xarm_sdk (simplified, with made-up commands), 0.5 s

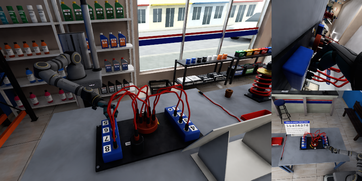R 597 234 75, 87 7 -49, -1 99 13, 9, tips 7 27 103, 15 47 105, 4 50 106. Base. Camera 1149 250 531, -86 19 -48, 24 97 -5
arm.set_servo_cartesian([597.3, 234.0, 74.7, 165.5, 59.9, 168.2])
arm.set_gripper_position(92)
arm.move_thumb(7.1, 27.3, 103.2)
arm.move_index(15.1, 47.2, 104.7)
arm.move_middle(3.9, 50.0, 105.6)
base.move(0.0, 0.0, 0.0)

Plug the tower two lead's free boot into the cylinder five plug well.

arm.set_servo_cartesian([598.7, 233.3, 71.2, 166.7, 59.9, 169.1])
arm.set_gripper_position(0)
arm.move_thumb(17.1, 55.3, 90.2)
arm.move_index(16.4, 28.3, 95.7)
arm.move_middle(3.9, 38.0, 99.6)
